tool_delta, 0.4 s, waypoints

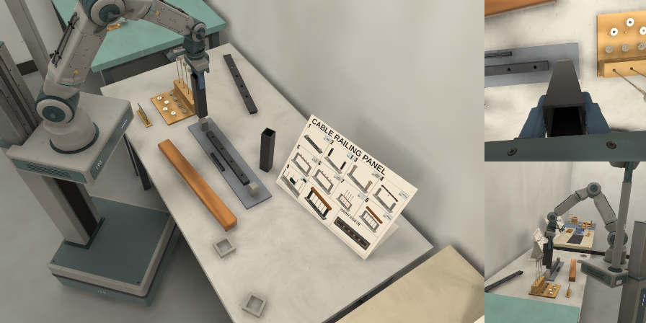R -164 965 1175, 0 100 0, -52 0 86, 38. Base. Camera 1220, 0 77 63, 100 0 0

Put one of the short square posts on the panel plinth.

R496497530500500500487 B500500500
